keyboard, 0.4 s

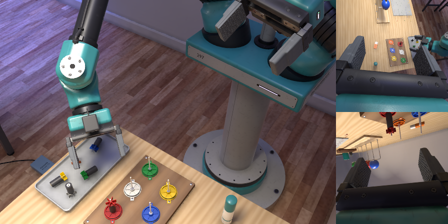R -159 633 461, 26 59 -77, 95 0 32, 94. L 120 296 419, -68 51 -53, -63 -3 78, 94. Camera 769, 0 72 69, 100 0 0

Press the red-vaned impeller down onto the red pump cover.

esc
